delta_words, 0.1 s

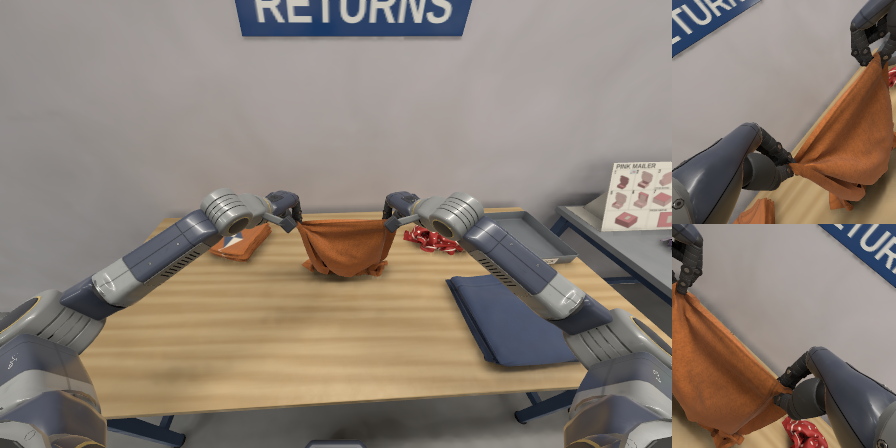R 147 401 484, -11 93 35, -28 -36 89, 0, tips 14 38 124, 24 48 125, 6 49 125, -10 43 56, -22 42 51. L -113 401 484, 14 93 33, -37 36 -86, 0, tips 15 -42 125, 24 -50 126, 6 -47 126, -10 -43 56, -22 -42 51. Base. Head 0 40. Camera 1506, 0 65 76, 100 0 0

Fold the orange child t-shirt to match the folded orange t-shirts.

R down 22 near 30 tipnear 1 ccw 1t507542476i492480489m497479486r500500500l501499500 L down 21 near 29 tipnear 1 cw 1t506459475i493522489m497519487r500500499l500500500 B500500500
